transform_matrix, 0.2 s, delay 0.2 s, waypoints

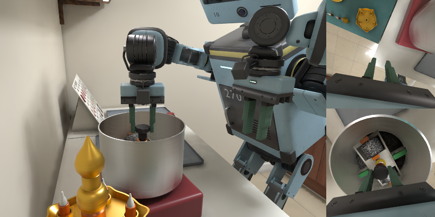R 553 83 1030, 0 1 -100, -95 32 0, 40. L 389 312 1080, 1 0 -100, 2 -100 0, 27. Base. Camera 770 636 1261, -43 -86 -28, -90 44 2
right matrix: -0.320 -0.947 0.005 0.553 -0.947 0.320 0.008 0.083 -0.009 -0.002 -1.000 1.030; gripper: 0.040
left matrix: 1.000 0.021 0.007 0.389 0.021 -1.000 0.002 0.312 0.007 -0.002 -1.000 1.080; gripper: 0.027
base: 0.000 0.000 0.000

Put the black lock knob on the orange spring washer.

right matrix: -0.319 -0.948 0.008 0.554 -0.948 0.319 0.006 0.082 -0.008 -0.006 -1.000 1.029; gripper: 0.030
left matrix: 1.000 0.021 0.007 0.389 0.021 -1.000 0.002 0.313 0.007 -0.002 -1.000 1.080
